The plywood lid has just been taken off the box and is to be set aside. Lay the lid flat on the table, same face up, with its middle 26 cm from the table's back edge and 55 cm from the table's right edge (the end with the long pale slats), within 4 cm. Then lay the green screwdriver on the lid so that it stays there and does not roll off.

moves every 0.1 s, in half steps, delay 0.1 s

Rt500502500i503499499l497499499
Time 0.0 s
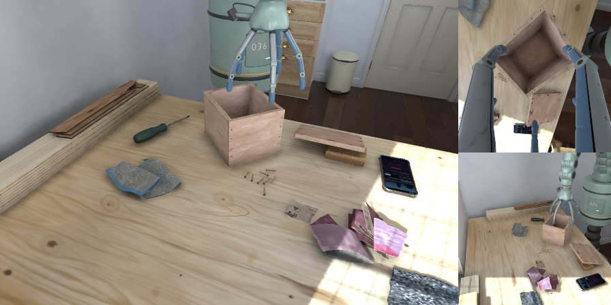C538 R523575429500600500592500540182t500400692i595469692m559581692r441581692l405469692e516451453

Rt500498499i516495493l484495493
Rt500519506i516495493l484495493
Ri516495492l484495492
Rt500519506i512496493l488496493
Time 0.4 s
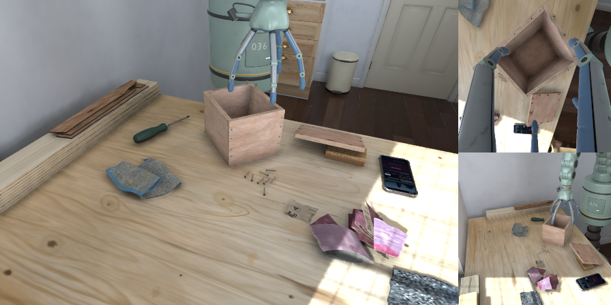C538 R523575429500600500592500540180t500411695i610464685m559581692r441581692l390464685e516451453

Rt500519504i509497494l491497494
Rt500519504
Rt500520503
Rt500520502
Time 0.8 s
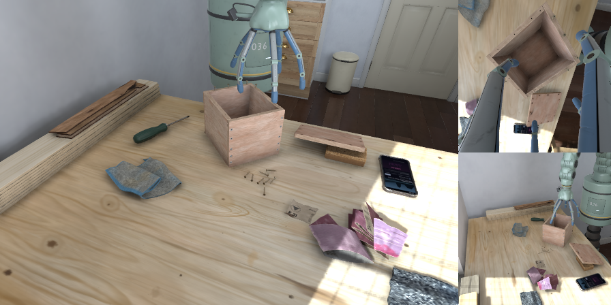C538 R523575429500600500592500540163t500436701i620461679m559581692r441581692l380461679e516451453

Rt500520501
Rt500520500
Rt500522498
Rt500522496
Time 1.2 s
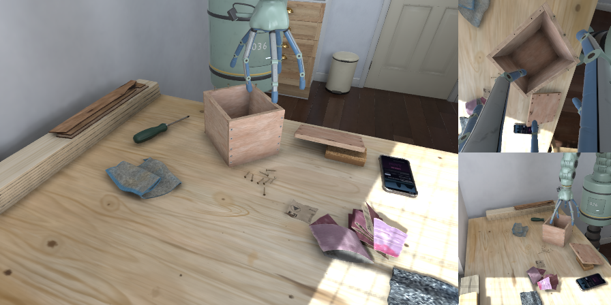C538 R523575429500600500592500540145t500463702i621461678m559581692r441581692l379461678e516451453

Rt500523495
R504500499500502500500t500523493
R517498492500514500500t500523491
R535494485498528499500t500520491
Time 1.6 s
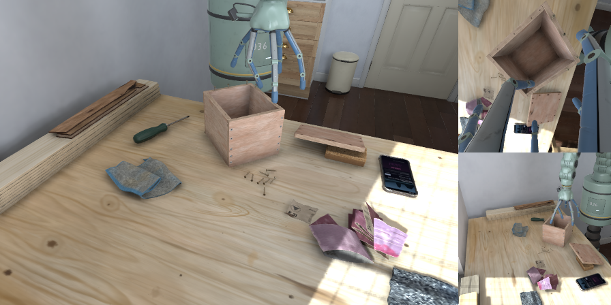C538 R524575429500600500592500539124t500495695i621461678m559581692r441581692l379461678e516451453

R554492476498542499500t500516490
R567492473496554499500t500512491
R576496473496562499500t500509491
R578496475496564499500t500508491
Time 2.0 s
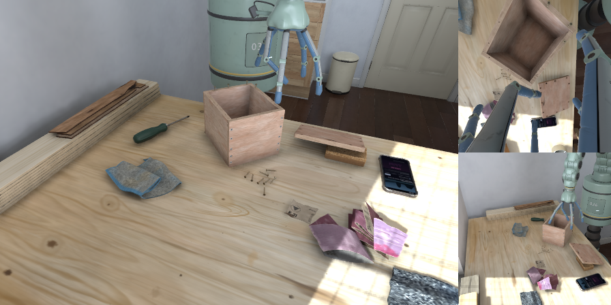C538 R536574424500600498600500507132t500516682i621461678m559581692r441581692l379461678e526450451

R577498477495562497500t500507491
R574504482495562497500t500505494
R571508487495564497500
R569510489493564498500t500501499
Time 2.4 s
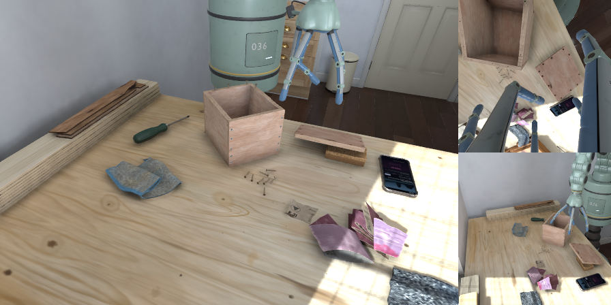C538 R551574419499600495592499462137t500525672i621461678m559581692r441581692l379461678e542452451

R566512492493564496500
R563514497493564496500
R560518502493562496500
R559524506491562496500
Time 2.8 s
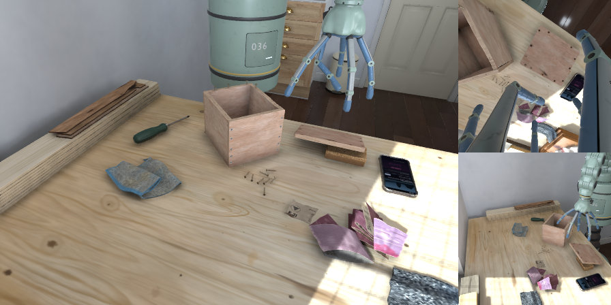C538 R565577417498600491565495424138t500525671i621461678m559581692r441581692l379461678e557456454

R554528509490562494500
R548532513488562493500
R539538517486562493500
R532542523484562494500
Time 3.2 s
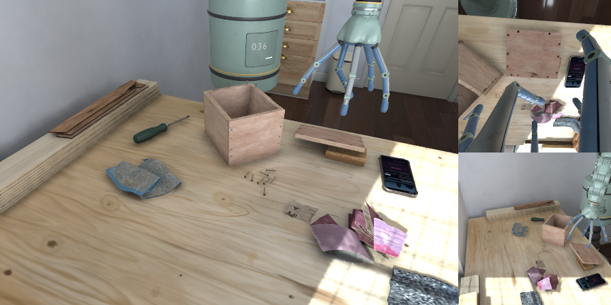C538 R576583419495599485526487404138t500525671i621461678m559581692r441581692l379461678e569462460

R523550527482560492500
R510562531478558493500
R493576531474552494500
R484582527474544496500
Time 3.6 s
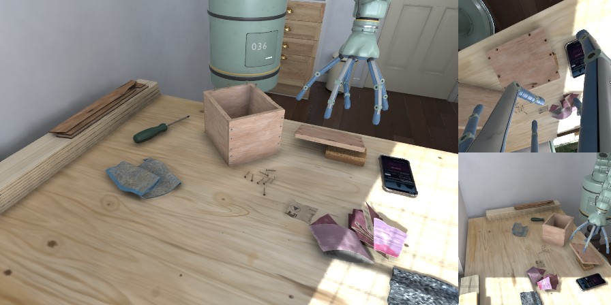C538 R579595424491596475483474405138t500525671i621461678m559581692r441581692l379461678e580472470

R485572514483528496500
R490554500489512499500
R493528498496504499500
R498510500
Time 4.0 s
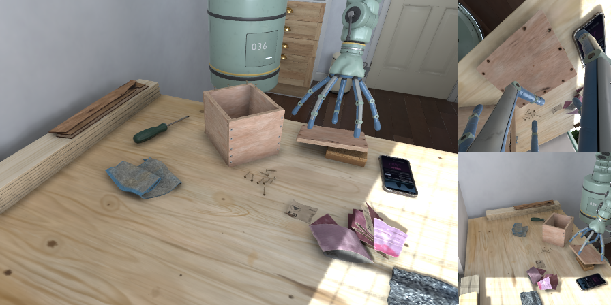C538 R576608426487593466466464413138t500525671i621461678m559581692r441581692l379461678e585488479

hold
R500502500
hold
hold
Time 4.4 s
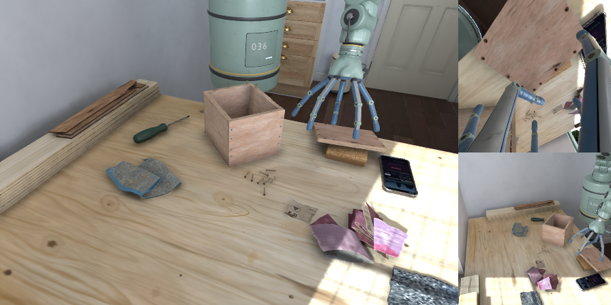C538 R576608426488593466466464413138t500525671i621461678m559581692r441581692l379461678e585489479

R511504501502496501500e501500496
R530508503505490503500e502504491
R542514504507486502500e497512488
R548520503507484502500e494516483
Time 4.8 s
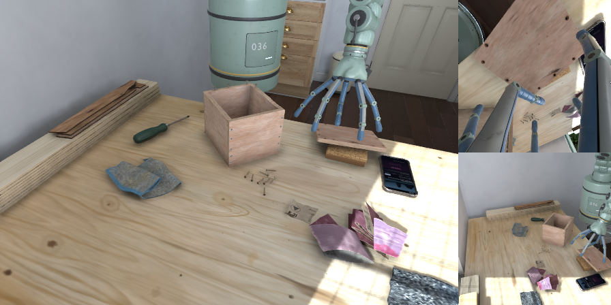C538 R580609427488594467471465411138t500525671i621461678m559581692r441581692l379461678e585490478

R548526501507484502500e493522471
R545532497506486501500e495524462
R532538494504490501500e498530459
R521538493504494499500e499528463
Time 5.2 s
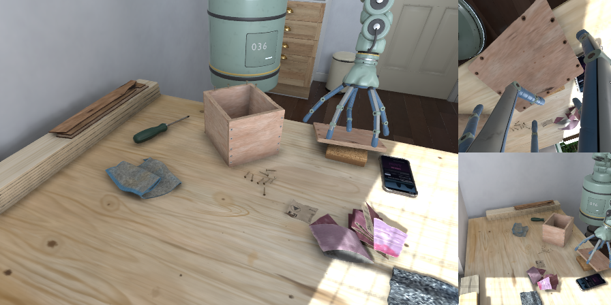C538 R589615427489595470481468407138t500525671i621461678m559581692r441581692l379461678e584494474

R509530494501496498500
hold
hold
hold
